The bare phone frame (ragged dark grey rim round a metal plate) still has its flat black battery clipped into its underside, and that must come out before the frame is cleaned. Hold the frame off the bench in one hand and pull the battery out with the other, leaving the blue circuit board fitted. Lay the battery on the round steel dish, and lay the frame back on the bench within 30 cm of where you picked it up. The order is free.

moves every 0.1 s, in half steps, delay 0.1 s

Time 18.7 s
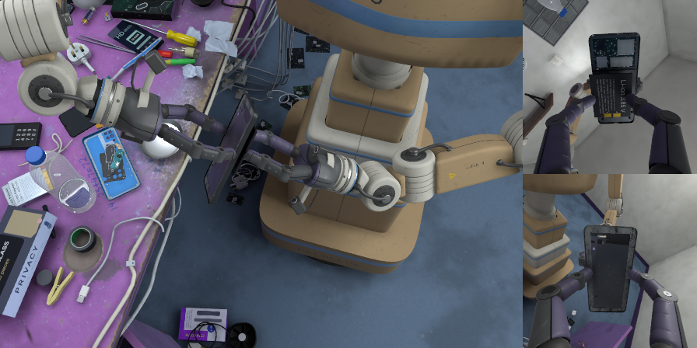C567 R479662330586550489521446419053t500466645i500535647e419624398 L488669331414449510522446419044t500531646i500471647e604690339

hold
hold
hold
R476502514502504506500 L518506500
R453512529506508514500 L532514499
R451538545510510520500 L538518499
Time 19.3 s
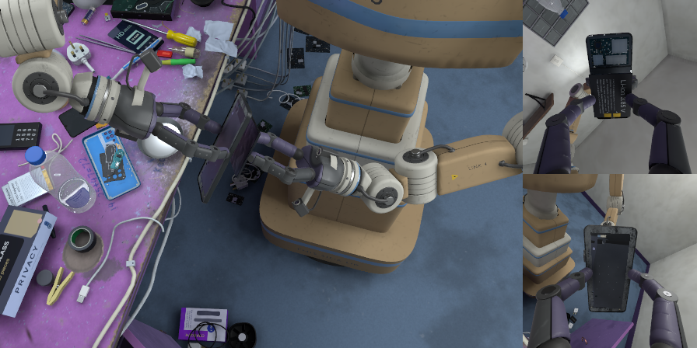C567 R475663332585552488521447418053t500466645i500535647e419624399 L490671331414449510522446419044t500531646i500470647e605690339

R461564553514514526500 L536516499
R467576557517514528500 L526512500
R469576557515514528500e493506540 L516504500
R467576559515516528500 L510500500
R469574561515516530500
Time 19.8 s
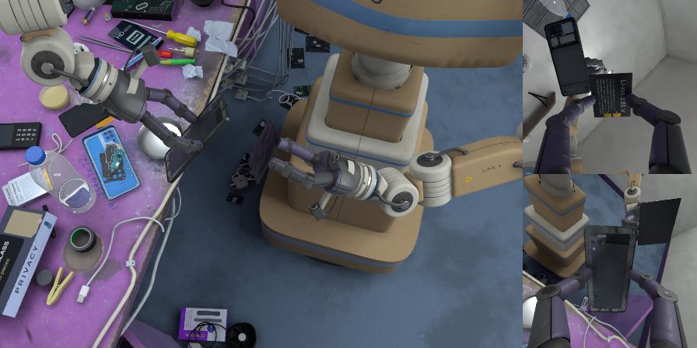C567 R464682345569571486520463409053t500466645i500535647e416625411 L497674330414449510523446419044t500531646i500470647e612691340

R469574563517514530500
R469574565515514530500
R467572567515516528500
R467570567515516530500
R467568569515516530500
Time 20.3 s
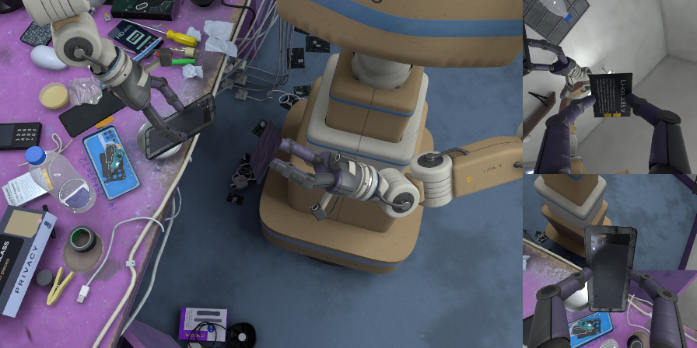C567 R454702362546588488513480403053t500466645i500535647e414629422 L497675330414449510522446419044t500531646i500470647e612691340

R469566571513516530500
R469562573513514530500
R469560577513514530500
R471556579513516530500
R478554584511516530500
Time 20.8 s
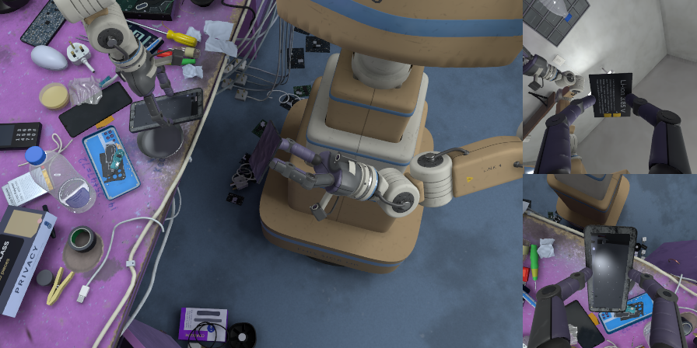C567 R444721381520598495503494400053t500466645i500535647e415633431 L497675330414449510522446419044t500531646i500470647e612691340

R492548582507512528500
R505546574504508524500
R511546550502504514500
R508542526500502506500
R504536510
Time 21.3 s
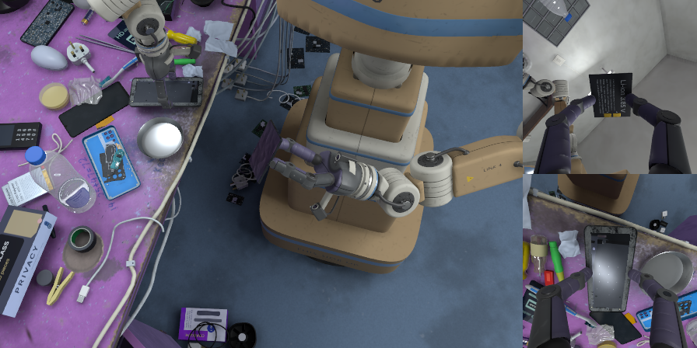C567 R442735399501600498495499400053t500466645i500535647e416636437 L497675330414449510522446419044t500531646i500470647e612691340

R502526504
R502512502
hold
hold
hold
Rt500535487i500450476 L498494500492496502500
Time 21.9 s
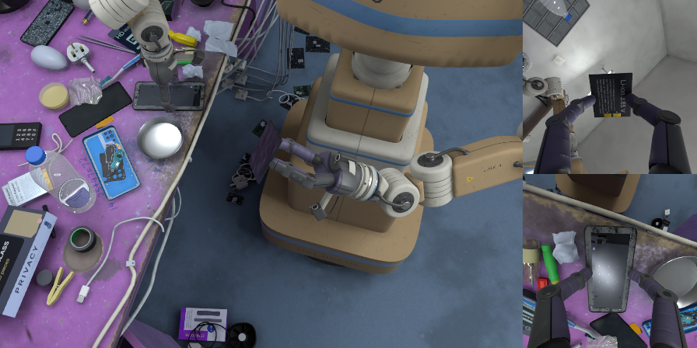C567 R443740400500600498495498400053t500466645i500535647e416638436 L497675330414449510522446419044t500531646i500470647e612691340

R502494500t500519495i500469490 L494492500484492502500
R502492500t500499500i500496499 L492490502478488502500
R504486500t500492501i500506500 L492490502476486502500
R504464496t500491501i500508500 L490488500474484502500
R506442486500500496500 L490488500472484505500
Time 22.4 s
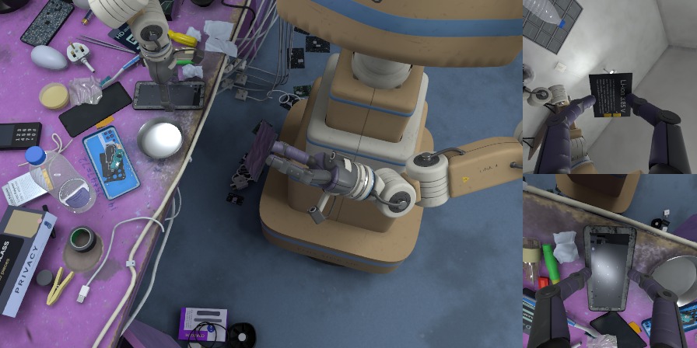C567 R443739399500600498495498400054t500463646i500535647e416637436 L495673330414449511530436429044t500531646i500470647e610690338

R513432462498500486500t500498500i500503500 L490486500470484505500
R521432438498500476500t500501500 L490488502470482503500
R525434424495500470500 L488488500470482503500
R527436420495498468500 L488488500472484505500
R527434420495498468500e495482458 L490486502470484505500e488494498
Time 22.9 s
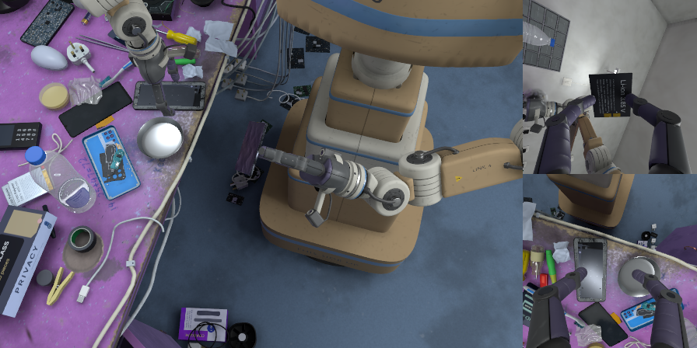C567 R446723388515599496494497400067t500458646i500542647e415634435 L491671330414450511541421454044t500531646i500470647e607688336

R527430422495498468500e495478454 L490486502470482503500e484488490
R525428428495500468500 L490486502472482503500
R527426431495500468500 L490486500472484505500
R525422432495500468500 L490488502472484505500
R525420434495498470500 L492488500474486502500
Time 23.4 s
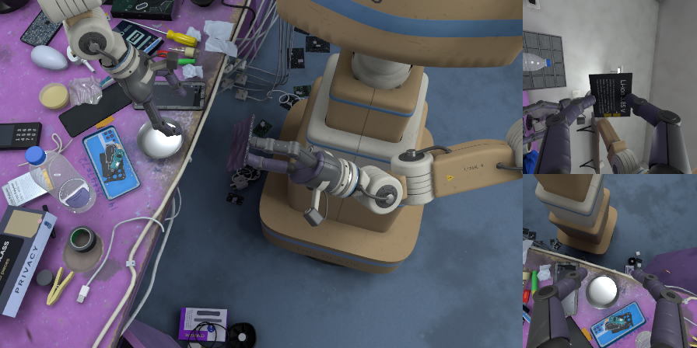C567 R453705367543590493494495400067t500458646i500542647e414629424 L488668330414450511548414483044t500531646i500470647e603685334

R525418438495498470500 L494490500478488502500
R525416440495498470500 L496492502482490502500
R525418444495500472500 L498494504490494502500
R525414442495500472500 L500494502496498500500
R525414444495500470500
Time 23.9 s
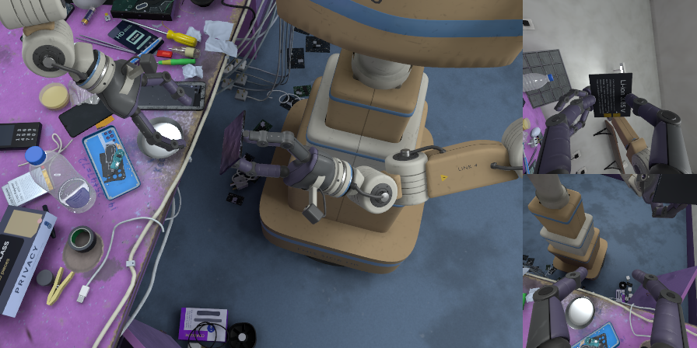C567 R460683350565575490494493400067t500458646i500542647e415625413 L485667330414450511551414504044t500531646i500470647e600683333

R525414444495498470500e515474448
R527416445495498472500
R531422449496500474500
R543452459498500478500
R552482473498500486500
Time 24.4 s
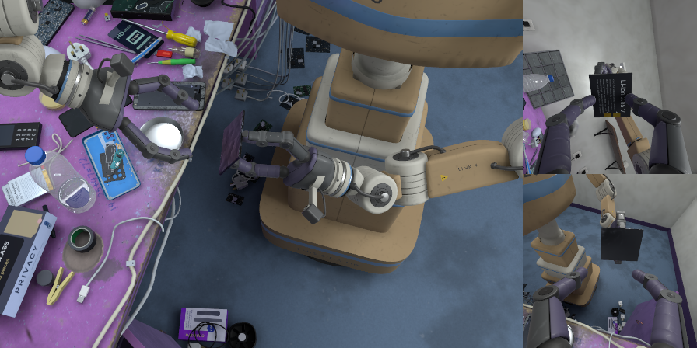C567 R466661335582556489493491401067t500458646i500542647e419619400 L485667329414450511550414504044t500531646i500470647e600683333

R540496487
hold
R504498502
L504496502
hold
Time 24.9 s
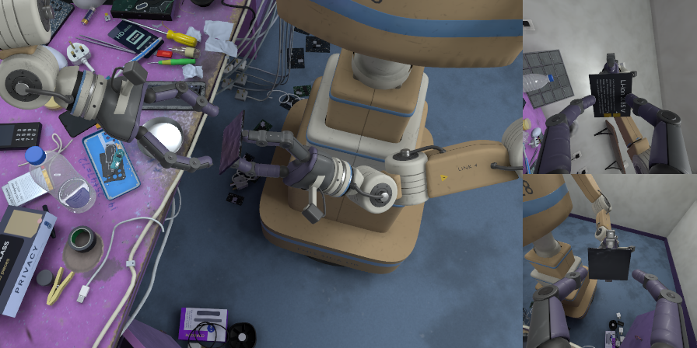C567 R473659331586550489492491401067t500458646i500542647e420622398 L485667330414450512550414504044t500531646i500470647e600683333

hold
hold
R504498504 L504496502
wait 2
R504498502
hold
R512502502
R526508500
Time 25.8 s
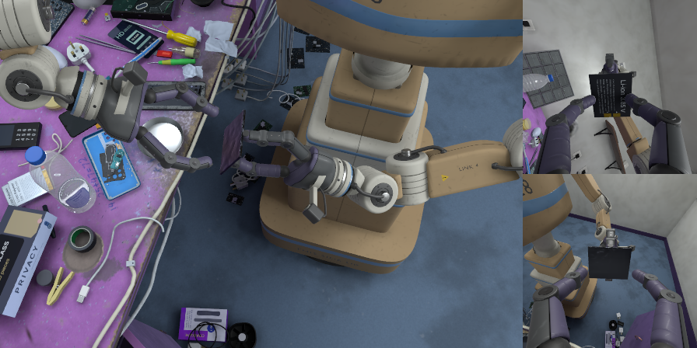C567 R473659331586550488492491401067t500458646i500542647e420623398 L486666329414450512550414504044t500531646i500470647e601683333

R532512497
R528510497
R518506500
R514504502
R510502502
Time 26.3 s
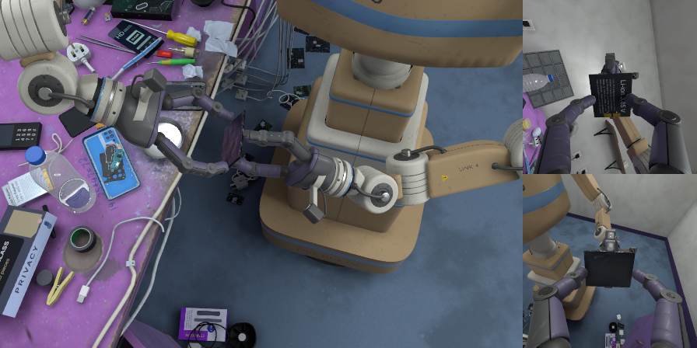C567 R479662330586550489492491401067t500458646i500542647e420626397 L486666329414450511550414504044t500531646i500470647e601683333

R508500502
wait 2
Rt500505500
hold
R504498502
Rt500505500
hold
Rt500505500
hold
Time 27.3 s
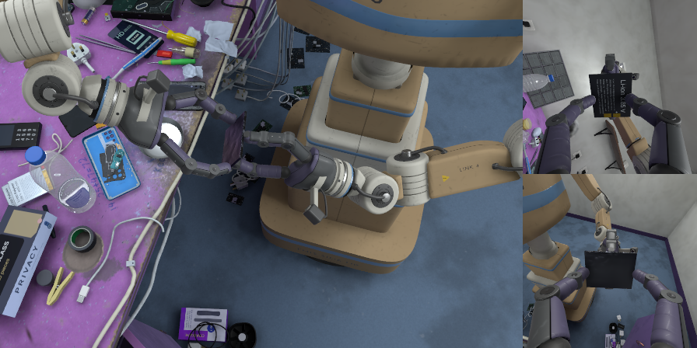C567 R480662330586550489492491401065t500461647i500543647e419626397 L486667329414450511550414504044t500531646i500470647e601683333

Rt500505500i500499500
Rt500505500
Rt500506500
hold
Rt500506499
Rt500506499
Ri500499500
Rt500506498i500491499
Rt500508498i500488499
Rt500509498i500487499
Rt500510499i500489499
